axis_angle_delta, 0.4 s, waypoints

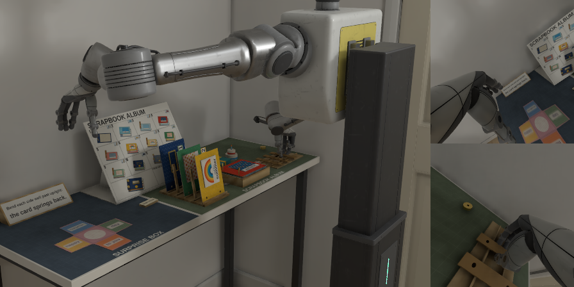R 531 -594 21, 0 0 -100, 2 -100 0, 16, tips 16 35 133, 26 67 135, 6 67 134, -11 43 67. L 574 419 339, 0 0 -100, -100 0 0, 104, tips 9 10 133, 25 -112 135, 6 -113 135, -11 -113 131. Base. Camera -681 1415 766, 59 -75 -29, -79 -62 0

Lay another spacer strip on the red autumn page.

right position: 0.0 0.0 0.3; rotation: 0.72 -0.05 0.69 0.5; gripper: 0.1; thumb: 0.0 1.0 -0.3; index: -0.1 -0.5 -0.1; middle: 0.0 -0.4 -0.1; ring: 0.0 0.1 -0.5
left position: 0.0 0.0 0.0; rotation: -0.61 0.62 0.50 0.3
base: 0.0 0.1 0.0
